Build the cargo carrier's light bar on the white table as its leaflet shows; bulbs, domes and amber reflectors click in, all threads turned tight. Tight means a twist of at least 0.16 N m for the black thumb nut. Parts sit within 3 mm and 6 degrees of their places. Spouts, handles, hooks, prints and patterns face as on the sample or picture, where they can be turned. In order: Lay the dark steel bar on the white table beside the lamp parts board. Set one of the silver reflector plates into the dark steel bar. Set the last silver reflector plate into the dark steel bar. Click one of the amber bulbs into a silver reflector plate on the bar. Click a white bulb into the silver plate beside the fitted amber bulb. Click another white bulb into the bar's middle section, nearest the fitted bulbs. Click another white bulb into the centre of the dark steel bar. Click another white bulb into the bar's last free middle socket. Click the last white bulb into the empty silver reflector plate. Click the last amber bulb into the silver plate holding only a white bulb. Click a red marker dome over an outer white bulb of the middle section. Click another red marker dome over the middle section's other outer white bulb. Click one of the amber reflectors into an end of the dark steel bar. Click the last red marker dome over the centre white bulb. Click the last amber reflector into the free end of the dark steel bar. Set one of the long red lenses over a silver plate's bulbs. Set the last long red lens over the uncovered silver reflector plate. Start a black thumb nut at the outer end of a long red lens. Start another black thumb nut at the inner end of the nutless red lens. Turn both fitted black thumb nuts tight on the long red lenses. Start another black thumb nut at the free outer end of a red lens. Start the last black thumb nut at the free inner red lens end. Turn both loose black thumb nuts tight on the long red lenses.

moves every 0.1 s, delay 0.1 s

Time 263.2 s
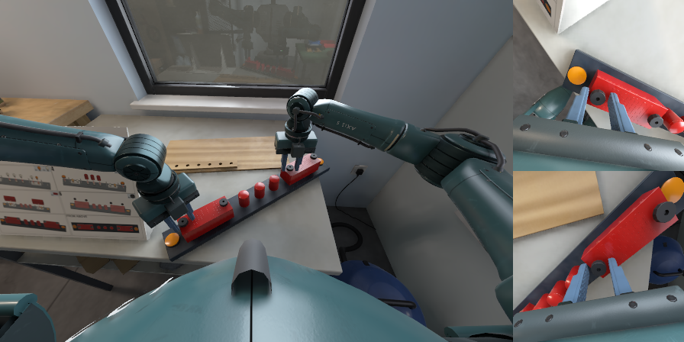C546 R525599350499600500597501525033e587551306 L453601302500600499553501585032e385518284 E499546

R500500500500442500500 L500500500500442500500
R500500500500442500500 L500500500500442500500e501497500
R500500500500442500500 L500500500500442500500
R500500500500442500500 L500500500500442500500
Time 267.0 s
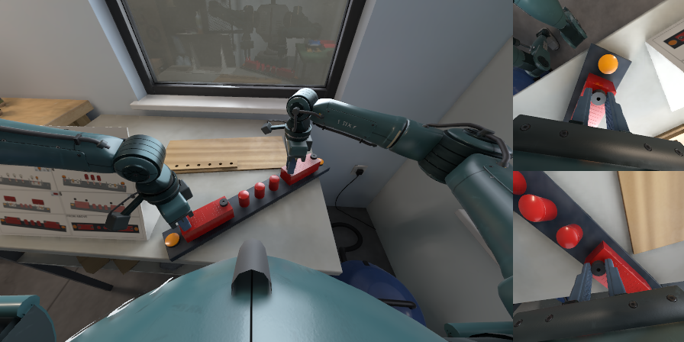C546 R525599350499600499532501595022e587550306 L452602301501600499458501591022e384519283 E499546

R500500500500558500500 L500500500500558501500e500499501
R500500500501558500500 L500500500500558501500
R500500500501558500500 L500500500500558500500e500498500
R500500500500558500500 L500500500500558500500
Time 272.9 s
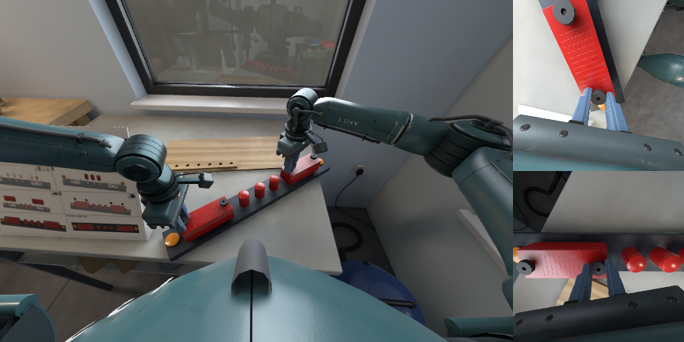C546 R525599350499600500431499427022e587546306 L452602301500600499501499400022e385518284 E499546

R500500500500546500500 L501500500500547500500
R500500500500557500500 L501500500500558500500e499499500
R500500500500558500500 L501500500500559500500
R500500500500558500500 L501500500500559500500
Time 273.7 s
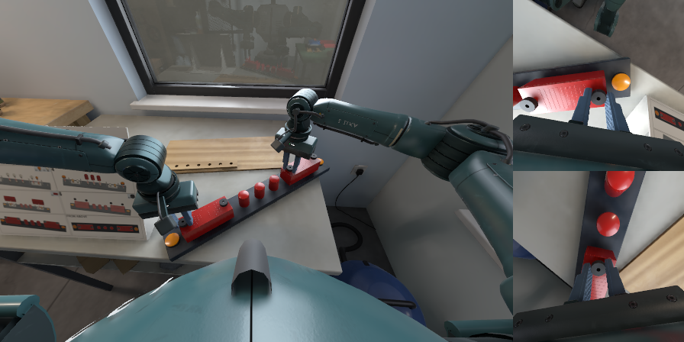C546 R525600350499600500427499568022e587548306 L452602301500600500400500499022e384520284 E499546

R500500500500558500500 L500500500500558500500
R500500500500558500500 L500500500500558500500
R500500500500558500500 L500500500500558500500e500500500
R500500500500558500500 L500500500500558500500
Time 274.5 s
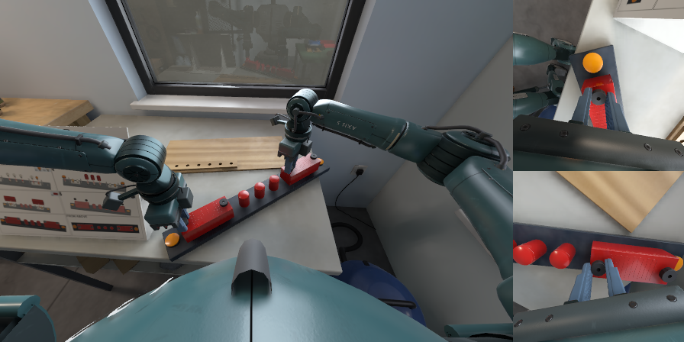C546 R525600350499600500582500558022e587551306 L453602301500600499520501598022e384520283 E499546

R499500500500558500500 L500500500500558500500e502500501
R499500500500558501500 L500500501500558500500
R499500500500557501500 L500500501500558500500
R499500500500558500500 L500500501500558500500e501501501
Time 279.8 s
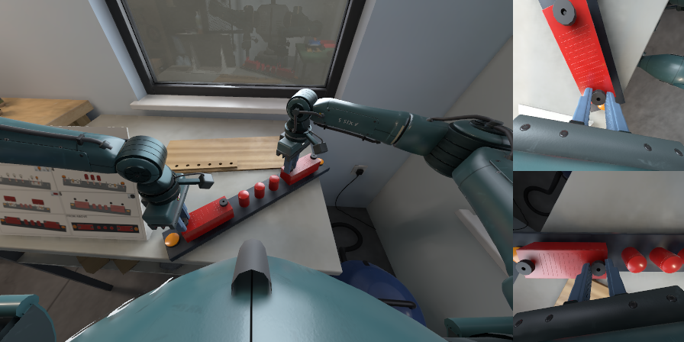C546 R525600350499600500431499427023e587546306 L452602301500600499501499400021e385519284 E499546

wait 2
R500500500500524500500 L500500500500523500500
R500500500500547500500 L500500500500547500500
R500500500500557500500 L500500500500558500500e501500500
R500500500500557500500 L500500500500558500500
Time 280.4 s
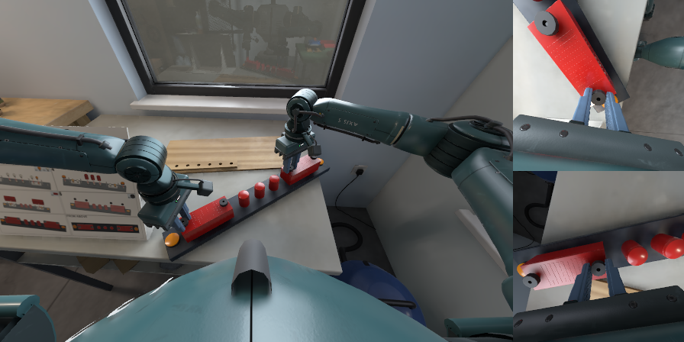C546 R525600350499600500408499462023e587546306 L452602301500600500460499408021e385519284 E499546

R500500500500558500500 L500500500500558500500
R500500500500558500500 L500500500500558500500e500500500
R500500500500558500500 L500500500500558500500
R500500500500558500500 L500500500500558500500
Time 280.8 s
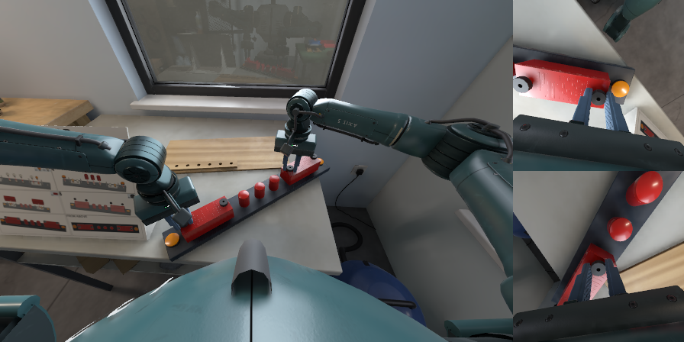C546 R525600350499600500414499552023e587548306 L452602301500600500402500478021e384520284 E499546

R500500500500558500500 L500500500500558500500e501499500
R500500500500558500500 L500500500500559501500
R500500500500558500500 L500500500500559501500
R500500500500558500500 L500500500500558501500
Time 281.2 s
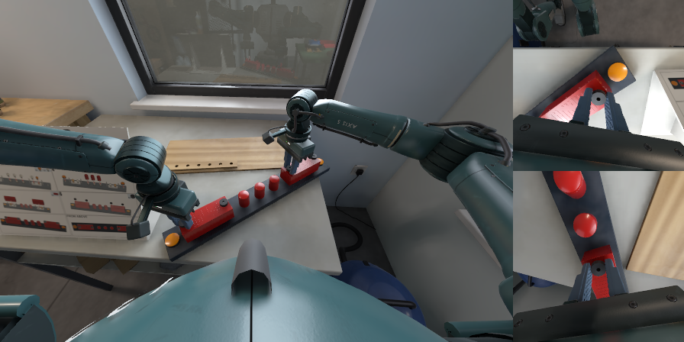C546 R525600350499600500481500598023e587549306 L453602301501600499419501558021e384520283 E499546

R499500500500558500500 L500500500500558501500e501499501
R499500500500558500500 L500500500500558501500
R499500500500558500500 L500500500500559501500e503498502
R500500500500558500500 L500500500501558500500
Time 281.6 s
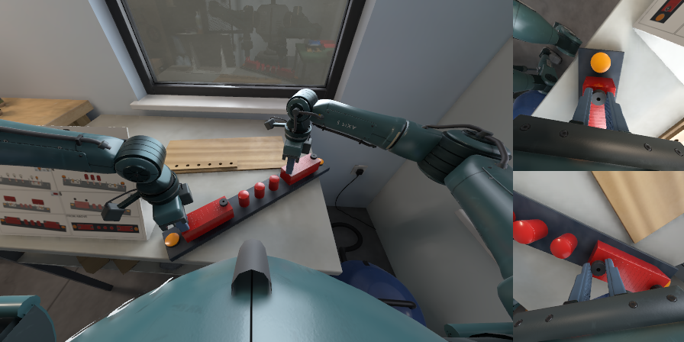C546 R525600350499600500560501580023e587550306 L452602301500600499489501599021e384520284 E499546

R500500500500557500500 L500500500501558500500
R499500500500558500500 L500500500501559500500e501498500
R499500500500558500500 L500500500501558500500
R500500500500558500500 L500500500501558500500
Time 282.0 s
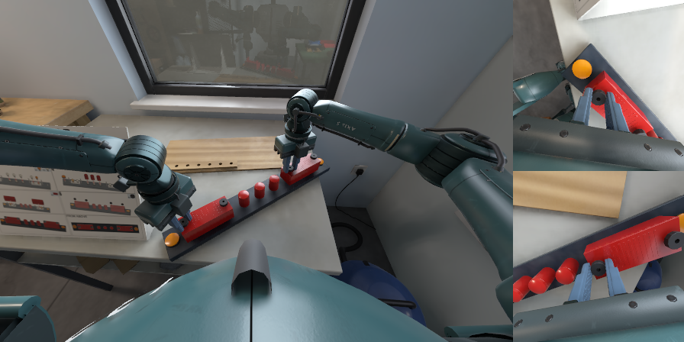C546 R525600350499600500598501520023e587552306 L452602301500600499558501582021e384519284 E499546

R500500500500558500500 L500500500501559500500
R500500500500558500500e500501500 L500500500501559500500e500499500
R499500500500558500500 L500500500500558500500
R499500500500558500500 L500500500500558500500
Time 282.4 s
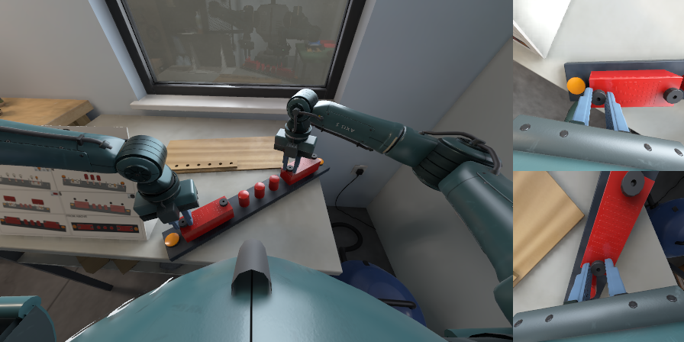C546 R525600350499600500574501433023e586553306 L452602301500600499600500501021e385520284 E499546

R499500500500558500500 L500500500500558500500e499501500
R500500500500558500500 L500500500500558500500
R500500500500558500500 L500500500500559500500e500498500
R499500500500555500500 L500500500500555500500
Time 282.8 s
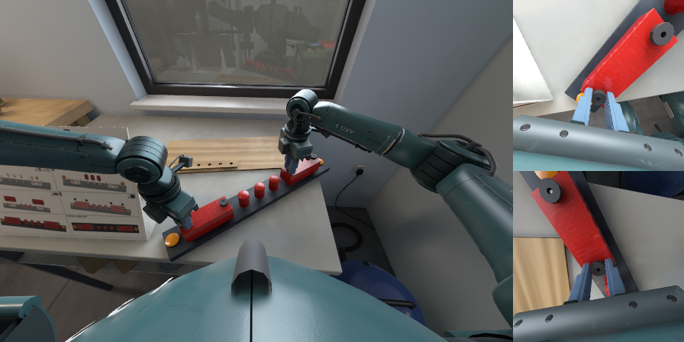C546 R525600350499600500510500401023e586556305 L452602301500600499575500434021e384520284 E499546

R499500500500538500500 L500500500500538500500
R499500500500520500510 L500500500500520500511
hold
L500500500500502500500
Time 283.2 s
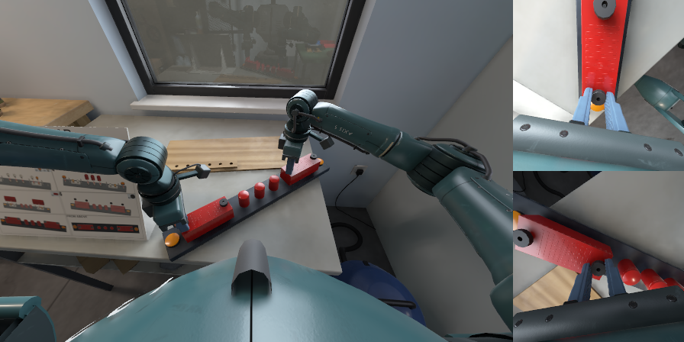C546 R525600350499600500464500407033e585557305 L452602301500600499536500407032e384521284 E499546

hold
hold
hold
R501500500500478500500 L500500500500478500500e501498500
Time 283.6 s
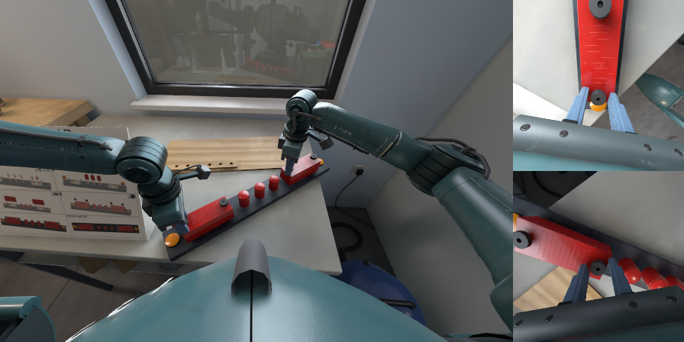C546 R525600350499600500464500407033e585557305 L452602301500600499536500407032e384521284 E499546

R501500500500457500500 L500500500500456500500
R500500500500447500500 L500500500500446500500
R500499500500446500500 L500500500500445500500e500499500
R500499500500446500500 L500500500500445500500
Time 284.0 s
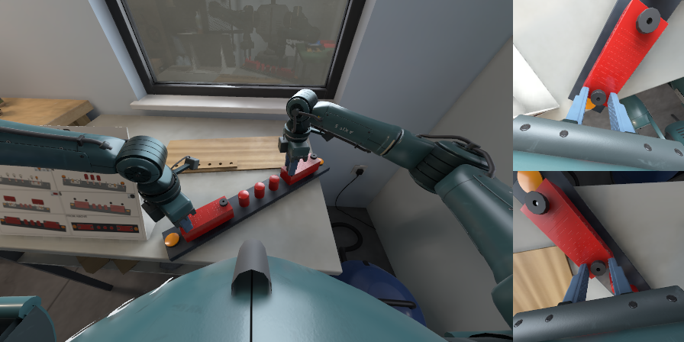C546 R525600350499600500531500405033e586555305 L452602301500600499587500451032e385520284 E499546

R500500500500445500500 L500499500500445500500e501498500
R500501500500445500500 L500500500500446500500
R500500500500446500500 L500500501500446500500
R500500500500446500500 L500500500500445500500e500499500
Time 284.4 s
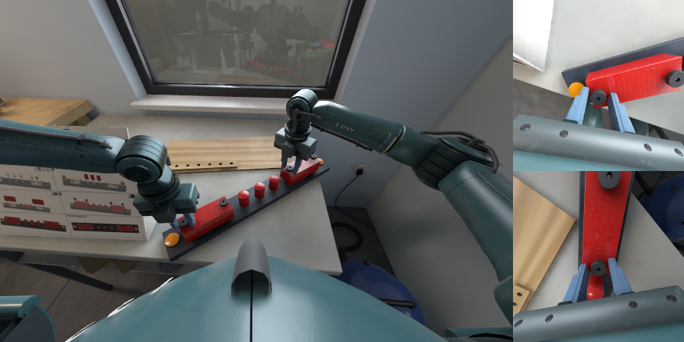C546 R525600350499600500593501464033e586553306 L452602301500600499593501536032e384520284 E499546

R500500500500445500500 L500500500501445500500
R500500500500445500500 L500500500501446500500
R500500500500446500500 L500500500500445500500e501499500
R500500500500446500500 L500500500500445500500
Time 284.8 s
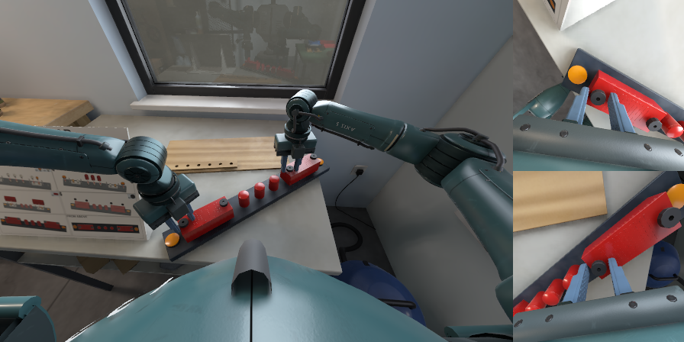C546 R525600350499600500595501531033e587551306 L452602301500600499549501587032e384520284 E499546

R500500500500446500500 L500500500500445500500
R500499500500445500500 L500500500500445499500e500499499
R500500500500445500500 L500500500500445499500
R500500500500446500500 L500500500500446500500
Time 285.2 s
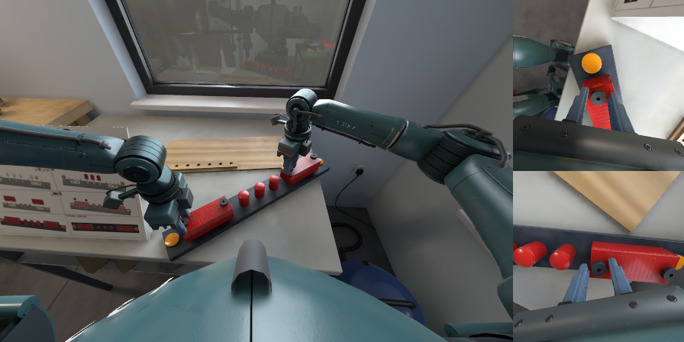C546 R525600350499600500537500593033e587549306 L453602302500600500463501593032e384520283 E499546

R500500500500446500500 L500500500500446500500e501499501
R500500500500445500500 L500500500500445500500
R500500500500445500500 L500500500500445500500
R500500500499446500500 L500500500500446500500e500499500
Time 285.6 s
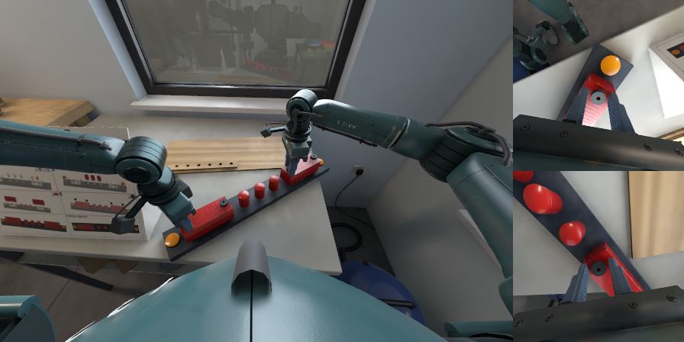C546 R525600350499600500469500595033e587548306 L453602302500600500412500548032e384520284 E499546

R500500500499446500500 L500500500500446499500
R500500500500446500500 L500500500500445499500e500499499
R500500500500446500500 L500500500500448500486
R500500500500445500500 L500500500500464500500
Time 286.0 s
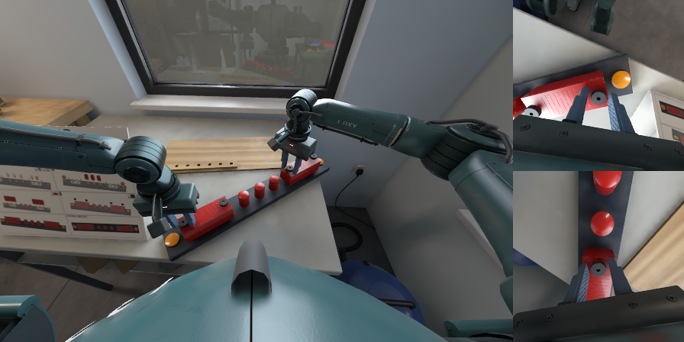C546 R525600350499600500407500537033e587547306 L452602302500600500406500467022e385519284 E499546

R500500500500448500485 L500500500500482500500
R500500500500464500500 L500500500500493500500
R500500500500482500500
R500500500500493500500 L500500500500500500496
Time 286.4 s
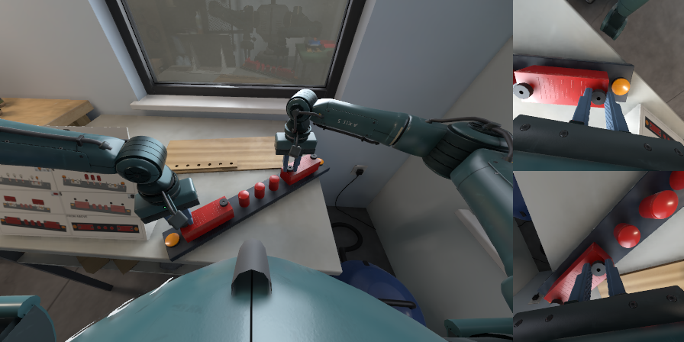C546 R525600350499600500400499494022e587546306 L452602302500600500410500457021e384520284 E499546

hold
R500500500500500500496
hold
R500500500500504500500 L500500500500504500500
R500500500500523500500 L500500500500521500500e501498500
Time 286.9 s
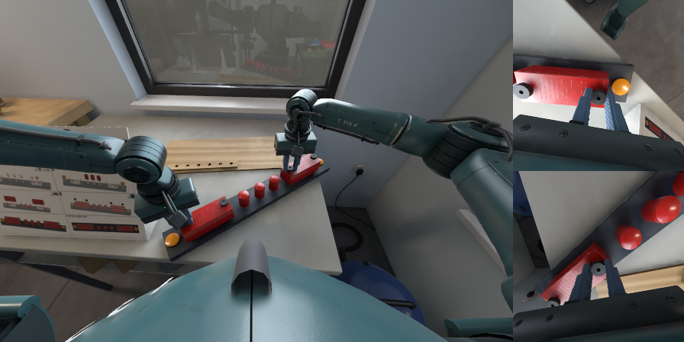C546 R525600350500600500400500494021e587546306 L452602302500600500409500459021e384520284 E499546

R500500500500544500500 L500500500500540500500
R500500500500556500500 L500500500500550500500
R500500500500558500500 L500500500500552500500e501499500
R500500500500558500500 L500500500500552500500
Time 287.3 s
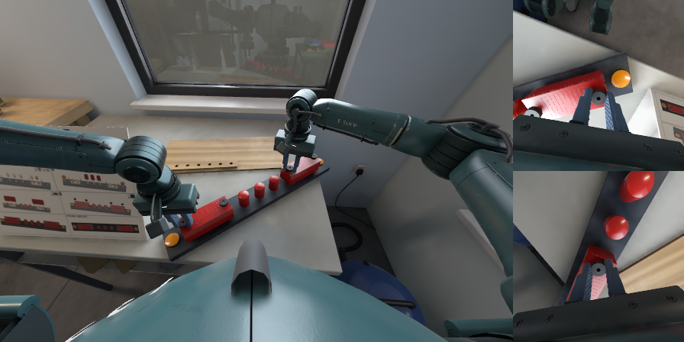C546 R525600350499600500421500561021e587547306 L453602302500600500402500522021e384520284 E499546

R500500500500558500500 L500500500500553500500
R500500500500558500500 L500500500500553500500
R500500500500558500500 L500500500500553500500e500499500
R500500500500557500500 L500500500500552501500
